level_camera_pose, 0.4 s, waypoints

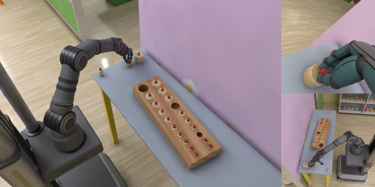R -110 895 1090, 0 100 0, 53 0 85, 7, tips 13 30 104, 20 49 106, 6 49 106. Base. Camera 939, -3 74 68, 100 4 0
R473724523500600500553500585007t500500500i500500500m500500500 B500500500

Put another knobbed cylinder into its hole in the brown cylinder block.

R478707514500600500558500581000t500504499i499498499m500498500
